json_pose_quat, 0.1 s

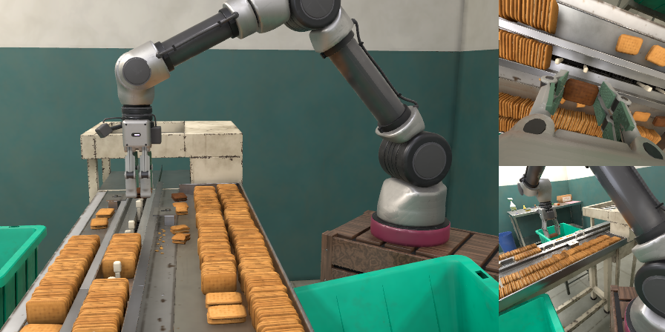R 707 -520 115, 0 0 -100, -71 -71 0, 57. Camera 1402 317 366, -78 -60 -19, -61 79 0
{"arm": {"position": [0.707, -0.520, 0.115], "rotation": [0.001, -0.924, 0.381, -0.001], "gripper": 0.057}}

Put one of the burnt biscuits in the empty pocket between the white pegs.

{"arm": {"position": [0.694, -0.560, 0.113], "rotation": [-0.003, -0.924, 0.382, -0.001], "gripper": 0.053}}
